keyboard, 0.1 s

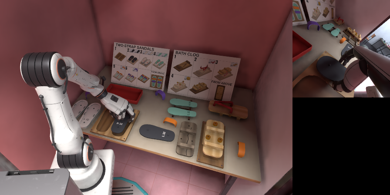R -179 846 740, 0 100 0, 97 0 -25, 80, tips 22 14 177, 34 117 178, 9 114 178, -14 61 80, -31 59 72. Base. Camera 902, -3 68 73, 100 4 0

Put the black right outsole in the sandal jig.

> d3 f2 s2 e1 x15
